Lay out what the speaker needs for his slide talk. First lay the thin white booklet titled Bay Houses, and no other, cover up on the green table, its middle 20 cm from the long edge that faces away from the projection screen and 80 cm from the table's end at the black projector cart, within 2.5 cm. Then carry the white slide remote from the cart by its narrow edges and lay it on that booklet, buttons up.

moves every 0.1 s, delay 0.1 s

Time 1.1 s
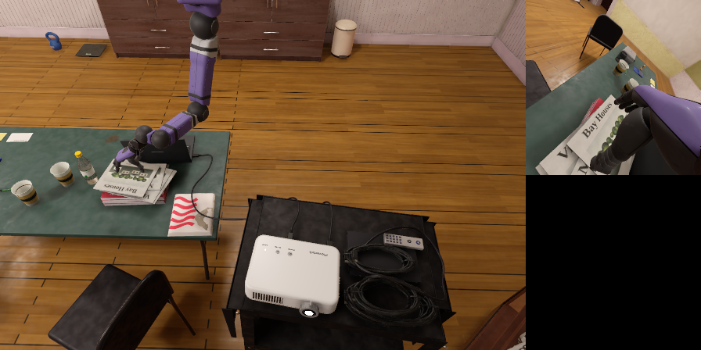C548 R347789511500600500400500501093t515490622i521603619m504605623r487605619l472601598e422745564

hold
B495500500
B482500500
B466500500
B453500500
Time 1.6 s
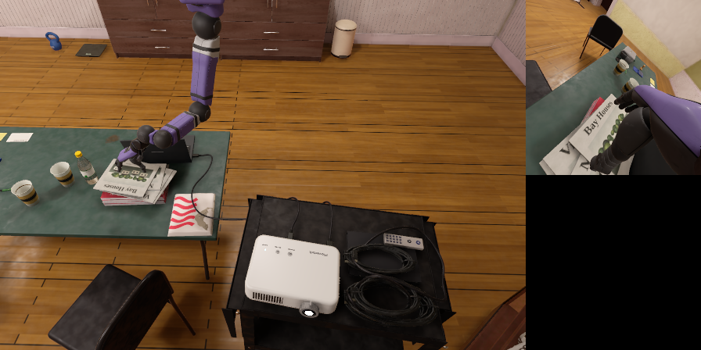C548 R351789511500600500400500501093t515490622i521603619m504605623r487605619l472602598e425745563

B447500500
B448500500
B457500499
B471500499
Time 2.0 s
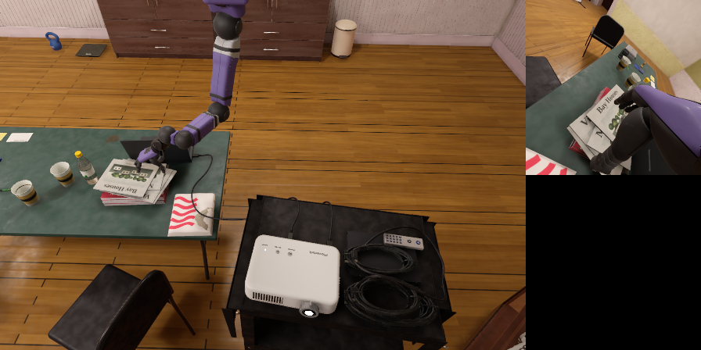C548 R373789511500600500400500501093t515490622i521603619m504605623r487605619l472601598e446745563

B488500500
hold
hold
hold
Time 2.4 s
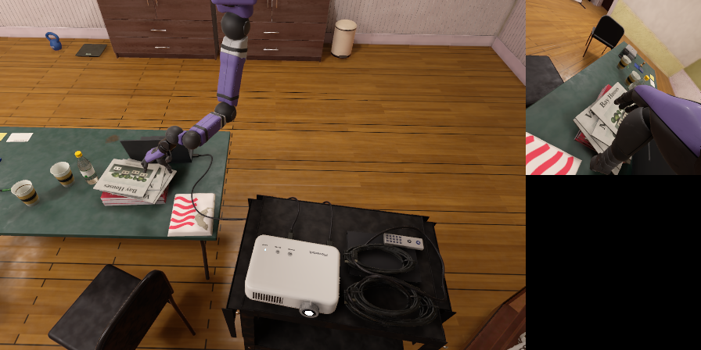C548 R378789511500600500400500501093t515490622i521603619m504605623r487605619l472602598e454745563

hold
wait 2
R496500501
R491500503500501500500
R483499507
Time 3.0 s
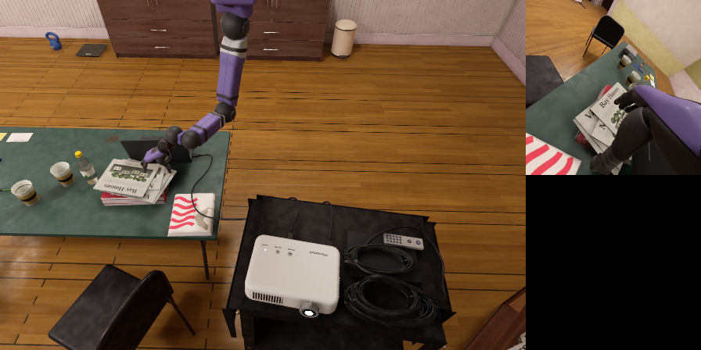C548 R377789511500600500400500501093t515490622i521603619m504605623r487605619l472602598e453745563

R476498509500502500500
R467498512500502500500
R461498514500503499500
R456498517500503499500
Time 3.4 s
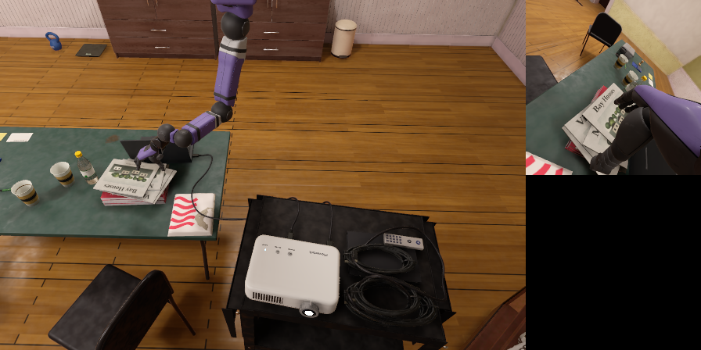C548 R368789514501600500400501503093t515490622i521603619m504605623r487605619l472602598e449744562

R453498517500503500500
R453498518500503500500
R453497517500504500500
R452497517499504500500
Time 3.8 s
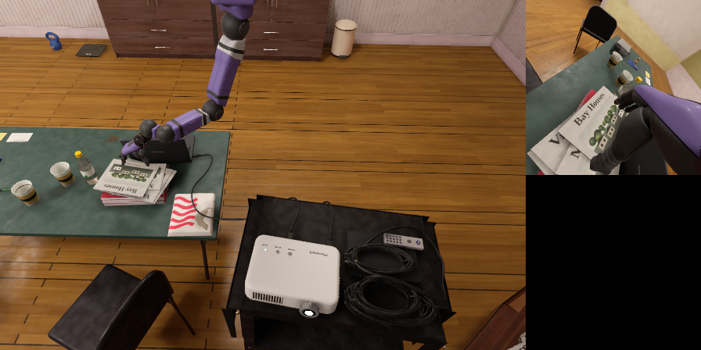C548 R346788523502600500400502509093t515490622i521603619m504605623r487605619l472602598e435740561

R452498518499503500500
R453498519500503500500
R453497517500504500500
R455497516500504500500
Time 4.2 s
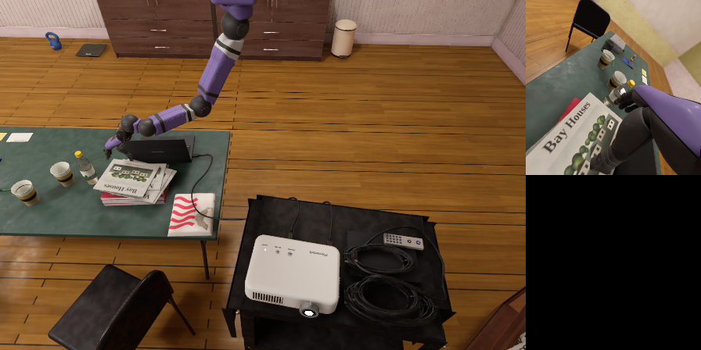C548 R325787530503600500401503514093t515490622i521603619m504605623r487605619l472602598e421732560

R458498515500503500500
R465498513500502500500
R472498510500502500500
R482499507
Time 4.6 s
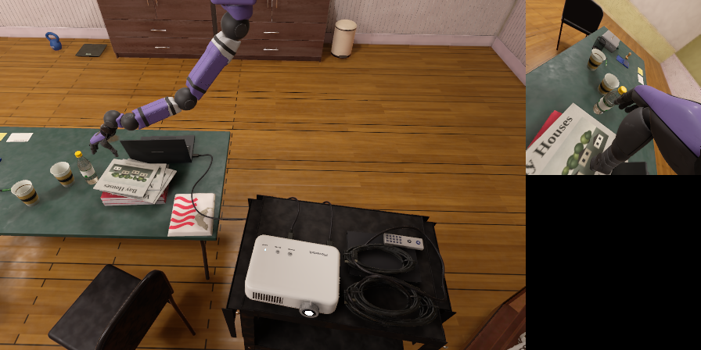C548 R310786536504600500402504518093t515490622i521603619m504605623r487605619l472602598e411725560

R489499504
R495500502
hold
R500500500
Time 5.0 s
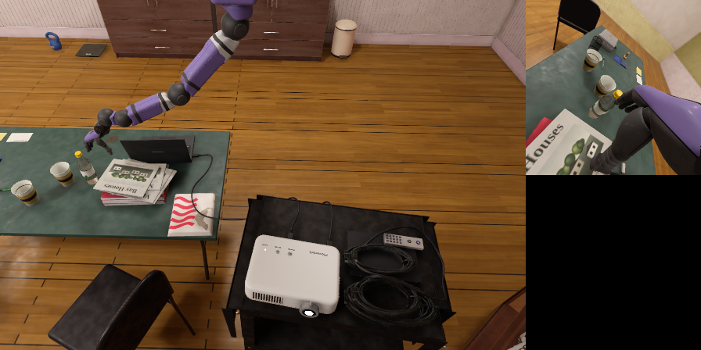C548 R304786538504600500402504519093t515490622i521603619m504605623r487605619l472602598e406720560

hold
hold
R500503500e501504500
R500510500e500510500
R500517500e500517500
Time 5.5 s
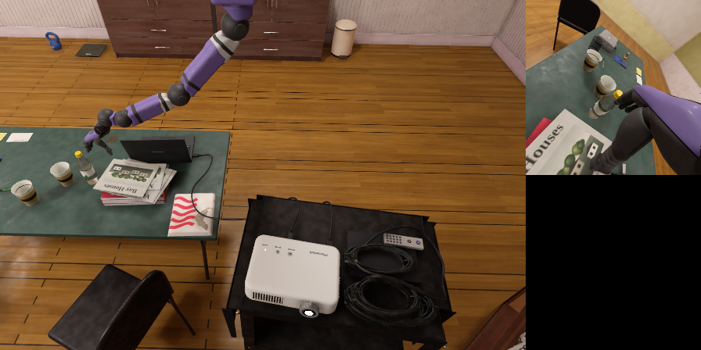C548 R304787538504600500402504519093t515490622i521603619m504605623r487605619l472602598e406721560

R500522500e500521500
R500527500e500522500
R500526500e500522500
R500524500e500522500
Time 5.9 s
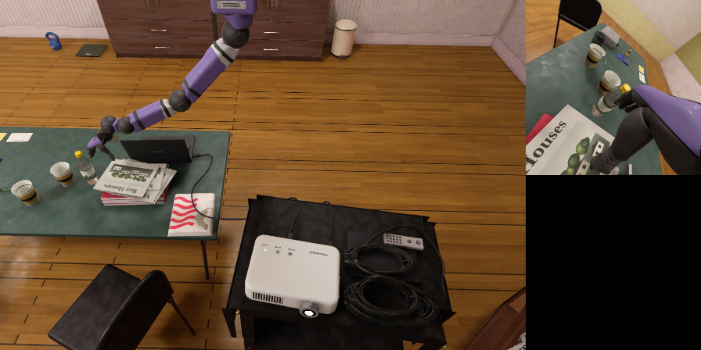C548 R304799538504600500402504519093t515490622i521603619m504605623r487605619l472602598e406731560

R500521500e500522500
R500521500e501522500
R500522500e500522500
R500521500e500522500
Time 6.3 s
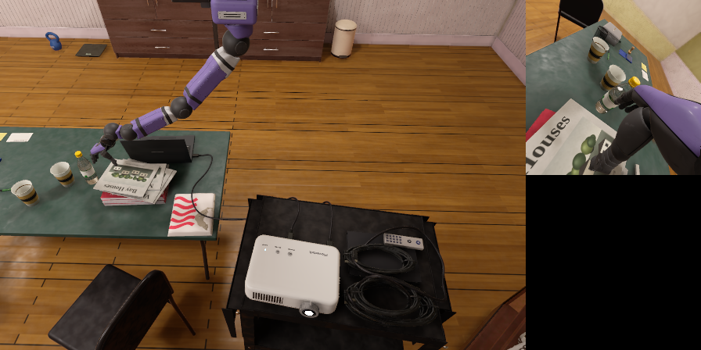C548 R304808538504600500402504519093t515490622i521603619m504605623r487605619l472602598e406740560

R500521500e500522500
R500521500e500522500
R500522500e500522500
R500519500e501522500
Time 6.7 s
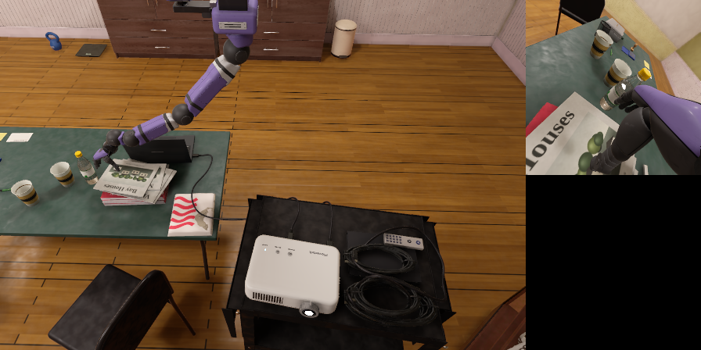C548 R304817538504600500402504519093t515490622i521603619m504605623r487605619l472602598e406750560

R500515500e501522500
R500508500e501514500
R500503500
hold
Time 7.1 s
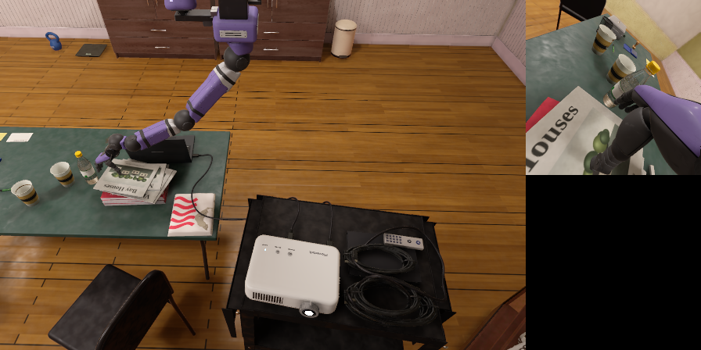C548 R304821538504600500402504519093t515490622i521603619m504605623r487605619l472602598e406756560

hold
hold
hold
R499501500
R499503500
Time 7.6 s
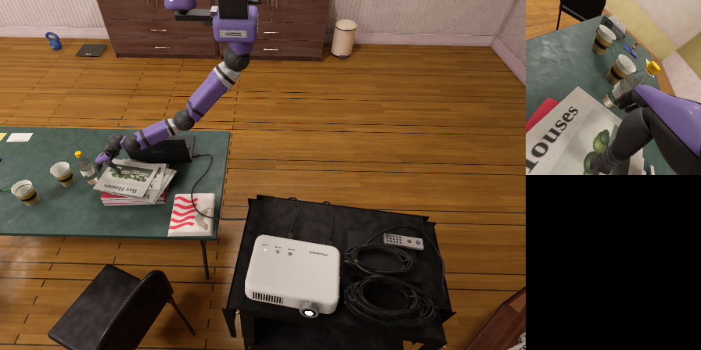C548 R304821538504600500402504519093t515490622i521603619m504605623r487605619l472602598e406756560

R499504501499501501500
R499505501
R500505501500500500500
R499505500
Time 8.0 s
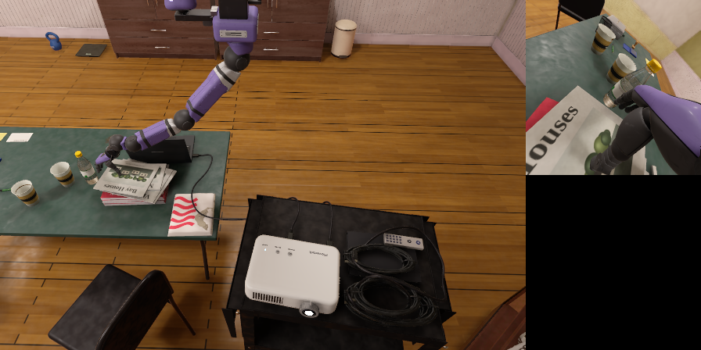C548 R304823538503600499402503519093t515490622i521603619m504605623r487605619l472602598e406755561

R500505500
R500506500
R500506500
R499505500
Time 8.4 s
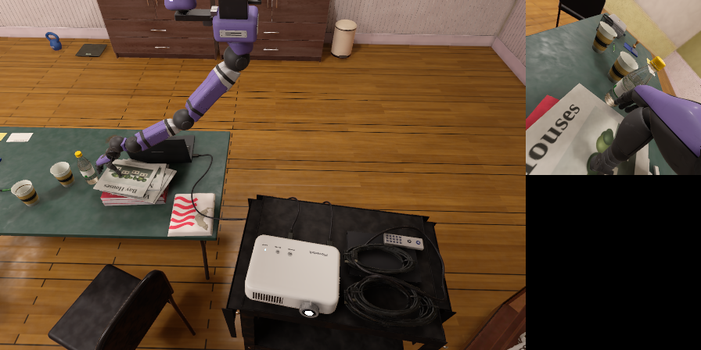C548 R304826538503600499402503519093t515490622i521603619m504605623r487605619l472602598e405755561

R500505500
R500500500
hold
hold
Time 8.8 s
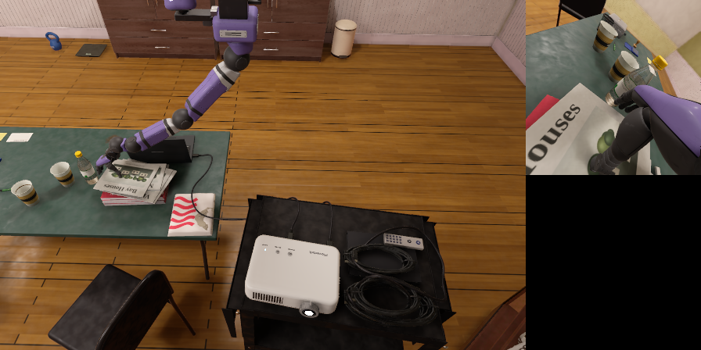C548 R304826538504600499402504519093t515490622i521603619m504605623r487605619l472602598e405754561

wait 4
R501500500
R503499499
R506499499
R508500498
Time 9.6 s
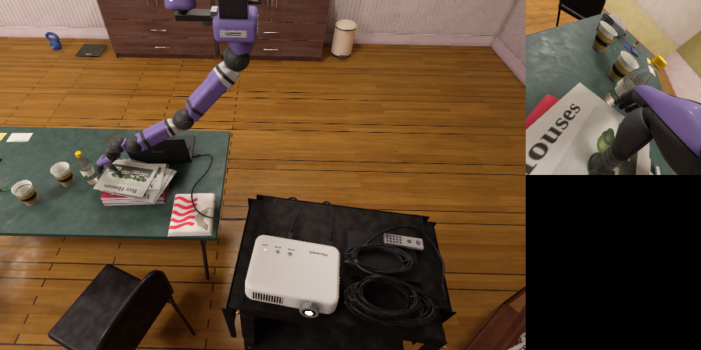C548 R304826538503600499402503519093t515490622i521603619m504605623r487605619l472602598e405755561

R513501498
R519500496
R530501494
R539501492
